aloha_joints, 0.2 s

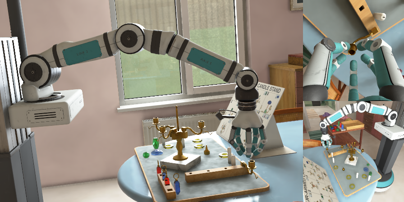R joints 11 70 49 3 62 -19, 764 -123 123, -1 4 -100, 99 11 -1, 35, tips 0 -26 146, 24 -8 146, 15 21 147, -15 21 146, -24 -8 147. Torso joints 707. Base. Camera 434 -1369 543, 1 99 -17, 100 -3 -9
[0.187, 1.220, 0.858, 0.045, 1.083, -0.323, 0.22, 0.000, -0.026, 0.146, 0.024, -0.008, 0.146, 0.015, 0.021, 0.147, -0.015, 0.021, 0.146, -0.024, -0.008, 0.147, 0.707, 0.000, 0.000, 0.000]

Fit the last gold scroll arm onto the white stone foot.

[0.200, 1.283, 0.762, 0.046, 1.112, -0.285, 0.22, 0.000, -0.026, 0.146, 0.024, -0.008, 0.146, 0.015, 0.021, 0.147, -0.015, 0.020, 0.146, -0.024, -0.008, 0.146, 0.707, 0.000, 0.000, 0.000]
